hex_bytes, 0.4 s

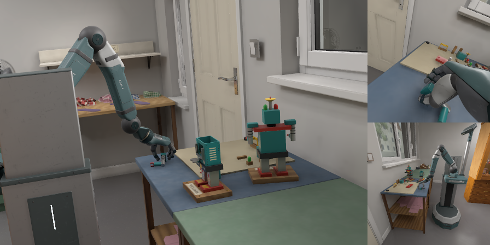R -132 533 1734, -1 93 38, 98 -6 18, 32, tips 15 24 124, 24 70 125, 6 71 125. Base. Camera 557, -2 22 98, 100 8 0

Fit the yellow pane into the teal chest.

8A581D665800800800AA5800800800800800800800800800800800800
